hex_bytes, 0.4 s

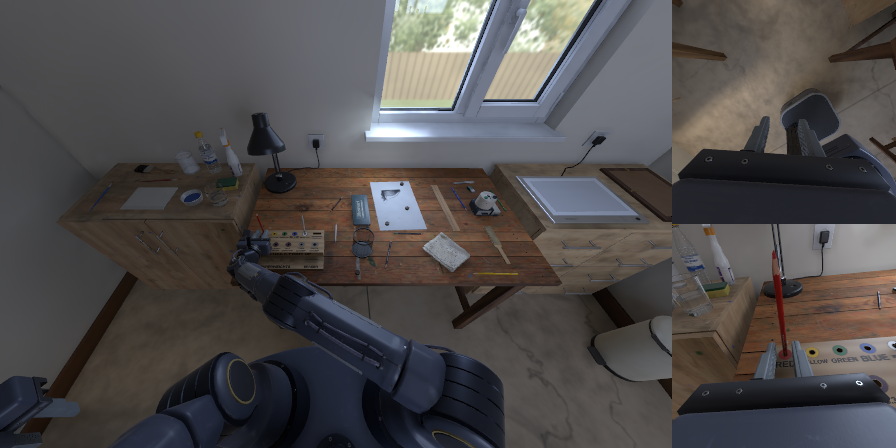R -295 714 551, 0 36 93, 100 0 0, 22. L -470 497 -16, 0 100 0, 65 0 76, 40. Base. Head 0 50. Camera 780, 0 77 64, 100 0 0

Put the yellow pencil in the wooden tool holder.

80D80D7DB800800800CD2800800800800800800A20800800800800800
